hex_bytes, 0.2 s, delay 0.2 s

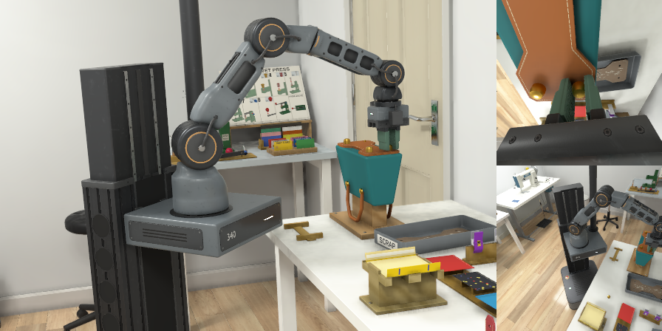R 355 305 1858, 0 100 -1, 94 0 35, 17. Base. Camera 543, -1 18 98, 100 6 0

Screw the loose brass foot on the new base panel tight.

8007FF8007EB803DA8FFF800800800
